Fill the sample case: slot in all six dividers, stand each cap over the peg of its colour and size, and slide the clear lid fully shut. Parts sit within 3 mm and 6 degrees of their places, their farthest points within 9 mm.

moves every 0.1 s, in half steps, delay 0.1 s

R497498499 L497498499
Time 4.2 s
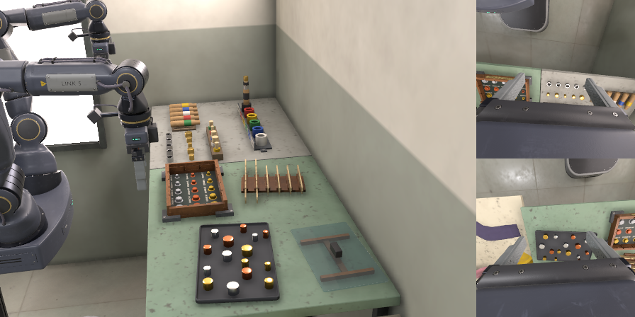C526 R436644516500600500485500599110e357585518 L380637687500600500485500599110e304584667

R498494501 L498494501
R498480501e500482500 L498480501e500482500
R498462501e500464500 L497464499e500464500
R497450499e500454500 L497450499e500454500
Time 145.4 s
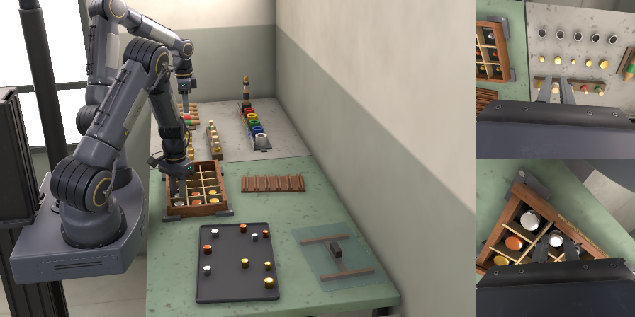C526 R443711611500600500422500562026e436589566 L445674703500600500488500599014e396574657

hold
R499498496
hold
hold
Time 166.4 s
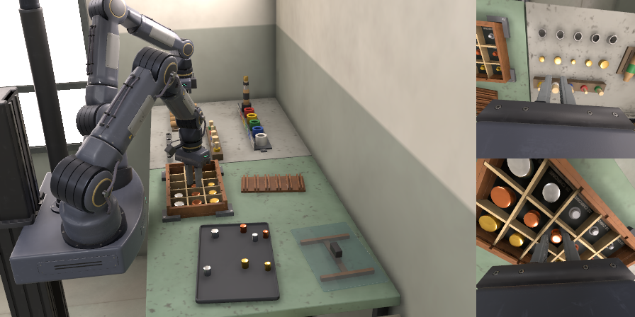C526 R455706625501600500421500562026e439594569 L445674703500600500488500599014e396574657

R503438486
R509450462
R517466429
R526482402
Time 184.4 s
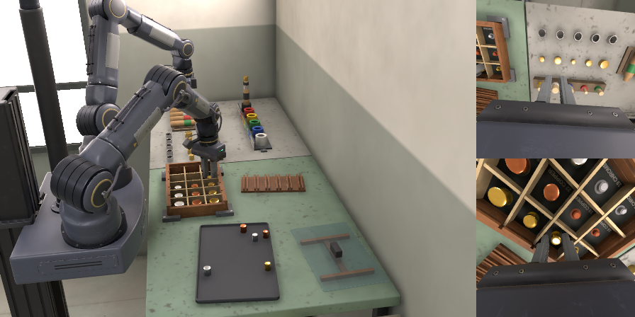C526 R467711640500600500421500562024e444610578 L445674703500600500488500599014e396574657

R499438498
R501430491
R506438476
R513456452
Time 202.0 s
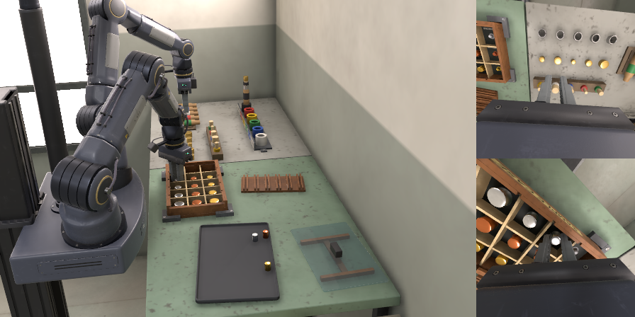C526 R440711637500600500421500562018e431600579 L445674703500600500488500599014e396574657

R497500497500500500510
R497500497500500500506
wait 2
R499498498
hold
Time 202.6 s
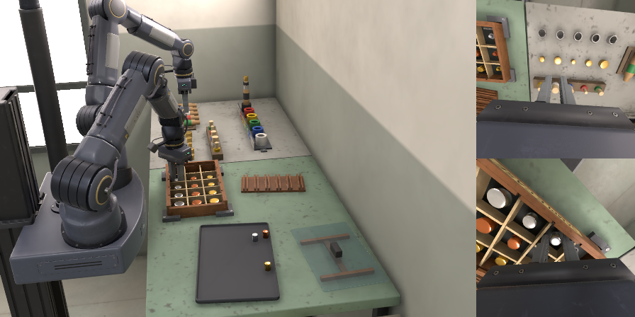C526 R440712637500600500421500562024e431600580 L445674703500600500488500599014e396574657

R499488498
R499474498
R497452499
R497434499
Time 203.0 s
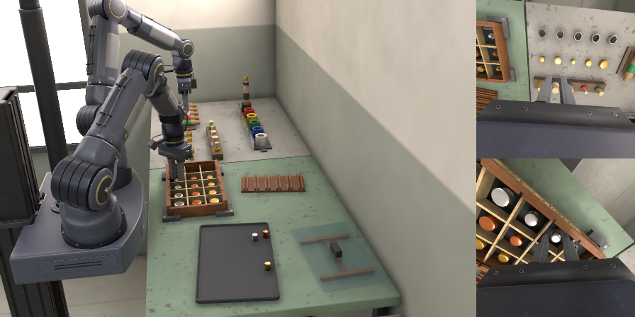C526 R440706637500600500421500562024e431598578 L445674703500600500488500599014e396574657

R504430488
R517442467
R532462440
R546480415
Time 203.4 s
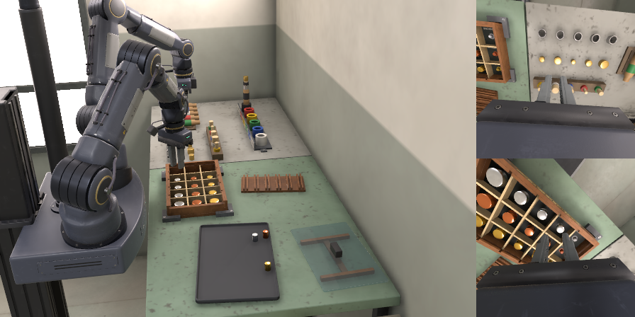C526 R443695631500600500421500562024e432589569 L445674703500600500488500599014e396574657

R556492401
R557498398
R557500398
R557500398
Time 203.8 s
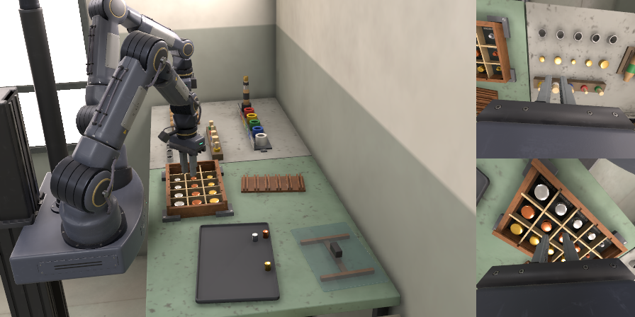C526 R454694613500600500421500562024e437584558 L445674703500600500488500599014e396574657

R558502396
R557502398
R559500398
R557500398
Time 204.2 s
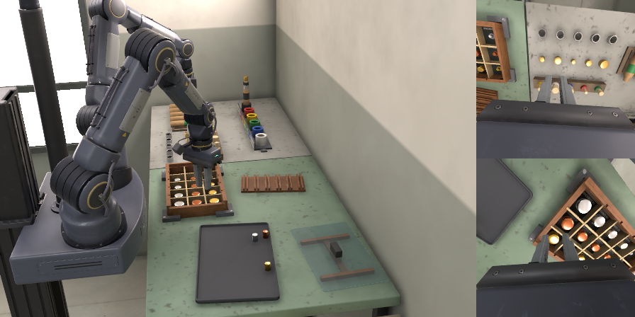C526 R468694590500600500421500562024e444579541 L445674703500600500488500599014e396574657

R556500396
R556502396
R558502396
R557502400
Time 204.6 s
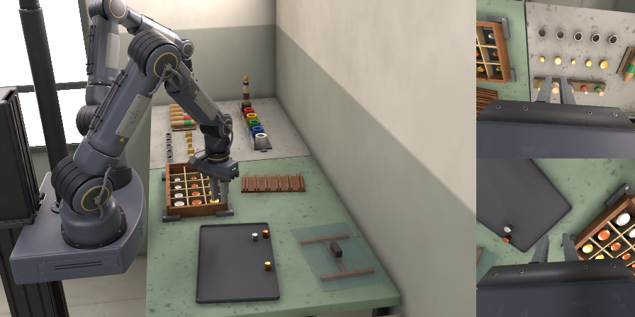C526 R480695568500600500421500562024e448578526 L445674703500600500488500599014e396574657

R557500400
R558500396
R557502398
R558504396
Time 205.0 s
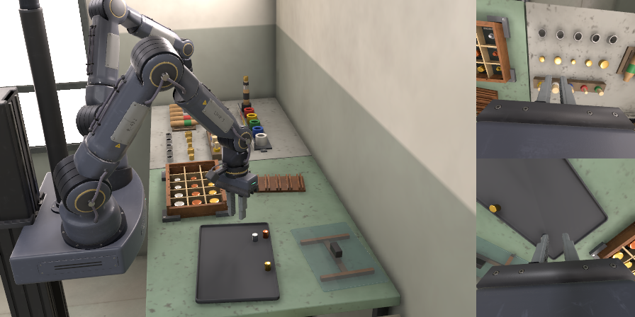C526 R490695550500600500421500562024e450579517 L445674703500600500488500599014e396574657

R557508398
R555514399
R547526413
R539540431
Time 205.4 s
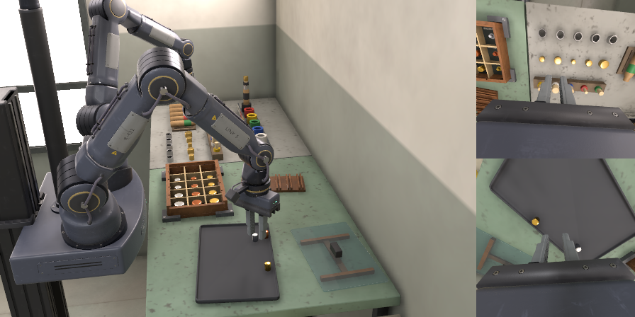C526 R502698529500600500421500562024e453582506 L445674703500600500488500599014e396574657

R527544453
R512538476
R501524491
hold
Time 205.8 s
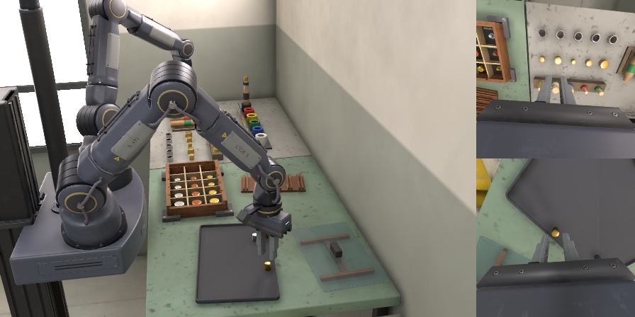C526 R507706521500600500421500562024e459588502 L445674703500600500488500599014e396574657

hold
hold
R500512500
R500524500
R499530498
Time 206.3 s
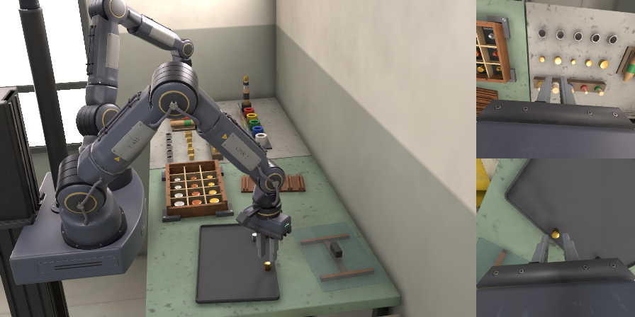C526 R507709521500600500421500562024e461590503 L445673703500600500488500599014e396574657

R497524499
R497514499
R498504501
hold
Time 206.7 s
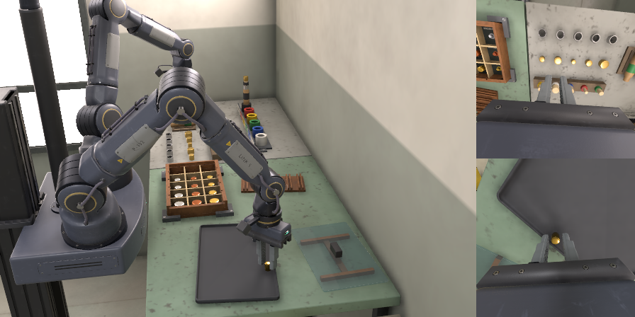C526 R507713521500600500421500562024e463592503 L445674703500600500488500599014e396574657

hold
R497498499500500500476
hold
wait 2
R499496498
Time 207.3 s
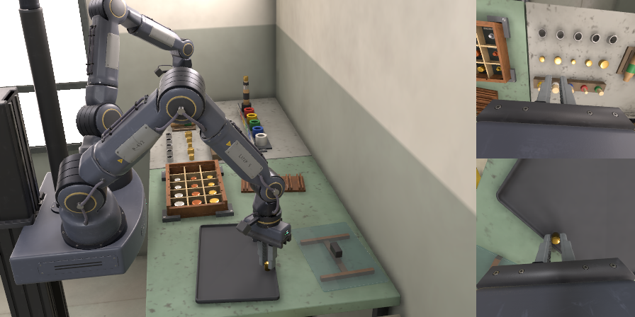C526 R507713521500600500421500562015e463592503 L445674703500600500488500599014e396574657

R499484498
R498466501
R496448506
R493438516
